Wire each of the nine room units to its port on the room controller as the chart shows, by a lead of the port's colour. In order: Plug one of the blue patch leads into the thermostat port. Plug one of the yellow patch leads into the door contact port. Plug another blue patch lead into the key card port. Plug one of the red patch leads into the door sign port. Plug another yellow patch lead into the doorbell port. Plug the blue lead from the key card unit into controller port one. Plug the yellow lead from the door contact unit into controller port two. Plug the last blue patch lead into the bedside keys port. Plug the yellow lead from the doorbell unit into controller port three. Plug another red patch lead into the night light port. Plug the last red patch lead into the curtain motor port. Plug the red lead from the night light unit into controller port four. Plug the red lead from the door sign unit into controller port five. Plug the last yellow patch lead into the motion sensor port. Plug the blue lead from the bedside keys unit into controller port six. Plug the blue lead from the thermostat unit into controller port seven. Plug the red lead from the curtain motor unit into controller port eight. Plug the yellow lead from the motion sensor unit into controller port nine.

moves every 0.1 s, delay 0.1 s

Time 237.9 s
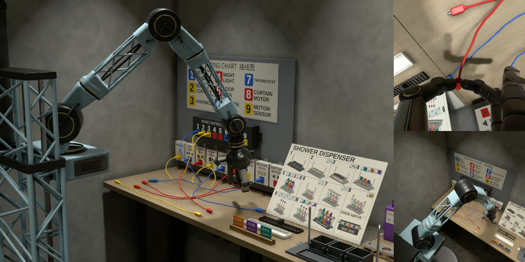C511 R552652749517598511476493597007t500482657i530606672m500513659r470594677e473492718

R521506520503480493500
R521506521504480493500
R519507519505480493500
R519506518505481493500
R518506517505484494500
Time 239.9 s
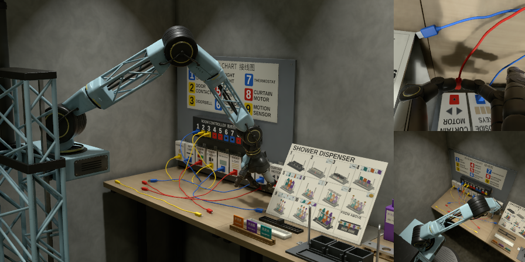C511 R570656766524592532430493571008t500482657i530613667m500513660r470616664e486509699

Ri500509492r500510492
Ri500509492
hold
hold
R506500504
R512499509
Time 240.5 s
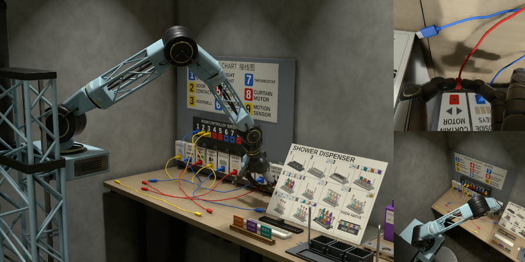C511 R570656767524592532430493571008t500482657i530620661m500513660r470626655e487510700

R516499513500501500500
R516499513
R516499513
R515499512500501499500
R512499510
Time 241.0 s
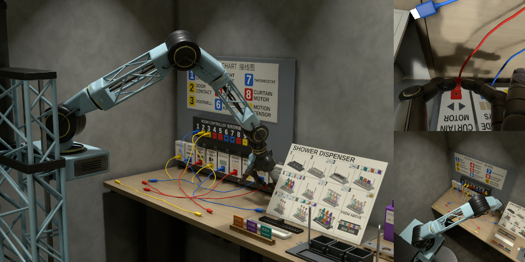C511 R578656773524592532431493572008t500482657i530620661m500513660r470626655e490515705

R508499507
R504500503501501499500
R502500502501502498500
R502499502500501500500
R502499502498500502500
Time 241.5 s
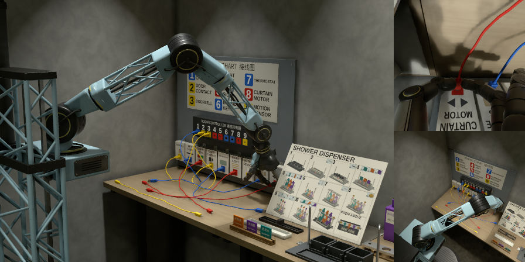C511 R581656776526591532432493573008t500482657i530620661m500513660r470626655e490516707

R503500502
R503500502500499499500
R502500501501499499500
R502501501
hold
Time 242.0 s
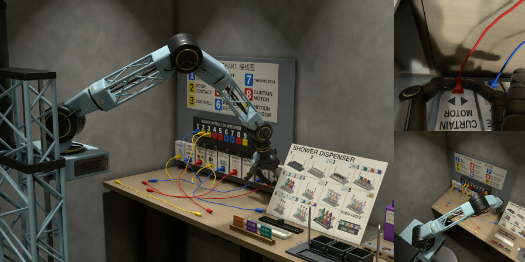C511 R582655776525591532432493573008t500482657i530620661m500513660r470626655e491516707

hold
R502501502
R502502502
R503502503
R504502503
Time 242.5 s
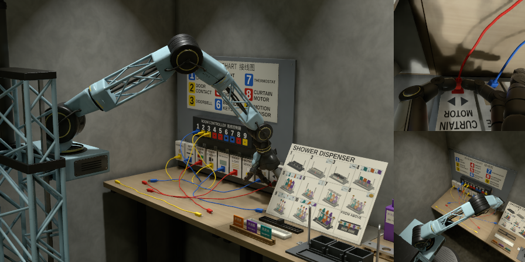C511 R582656776525591532432493573008t500482657i530620661m500513660r470626655e491517707

R504502504
R504502505i500506495
R505502505500500500500
R505502505i500506495r500498501
R506502506i500504496r500499501
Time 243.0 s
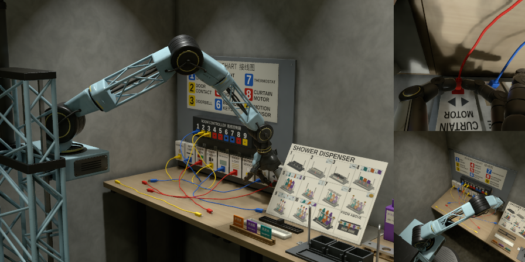C511 R583656776525591533431493572008t500482656i530624658m500513659r470627654e492518707

R507502506i500502498r500498502
R506502506r500497503
R505501506
R505501506
hold
